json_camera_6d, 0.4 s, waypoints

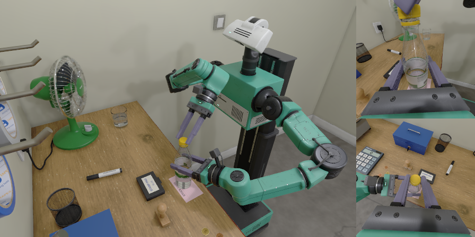R 20 65 747, -48 88 -3, -74 -38 55, 30. L 5 154 818, -77 -17 61, 62 -45 65, 57. Camera 701, 0 -82 -57
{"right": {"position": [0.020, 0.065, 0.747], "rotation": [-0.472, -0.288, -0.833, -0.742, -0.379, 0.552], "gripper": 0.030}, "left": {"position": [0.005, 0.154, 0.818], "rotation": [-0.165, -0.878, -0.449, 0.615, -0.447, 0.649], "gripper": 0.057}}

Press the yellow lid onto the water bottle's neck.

{"right": {"position": [0.020, 0.066, 0.748], "rotation": [-0.595, -0.367, -0.715, -0.537, -0.480, 0.693], "gripper": 0.000}, "left": {"position": [0.005, 0.154, 0.818], "rotation": [-0.167, -0.878, -0.448, 0.615, -0.448, 0.649], "gripper": 0.052}}
